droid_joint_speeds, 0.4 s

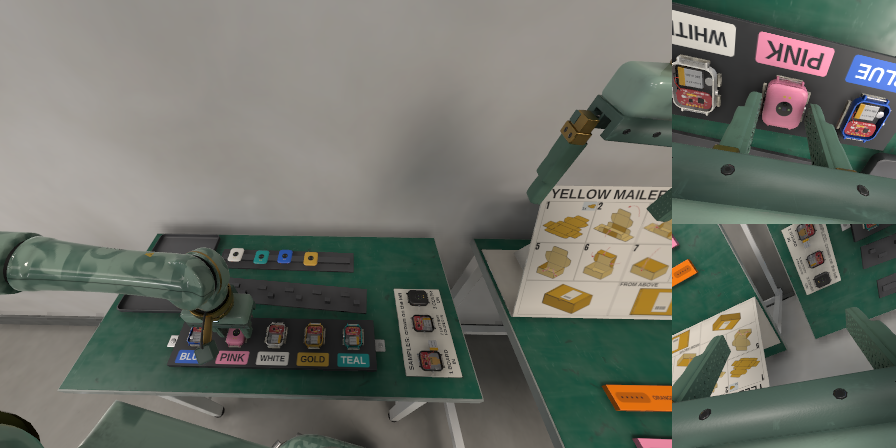R joints 128 48 -95 111 -107 124 -159, 410 -212 399, 0 0 -100, 0 100 0, 110. L joints 68 66 -101 132 80 -86 108, 295 266 37, -1 0 -100, -19 98 0, 42. Torso joints 330. Base. Camera 147 18 585, 66 15 -74, 22 -98 0

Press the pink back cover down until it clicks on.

[0.00, 0.00, 0.00, 0.00, 0.00, 0.00, 0.00, 0.00, 0.05, 0.03, 0.02, 0.05, 0.09, -0.06, 0.02, 0.62, 0.000, 0.000, 0.000, 0.000]
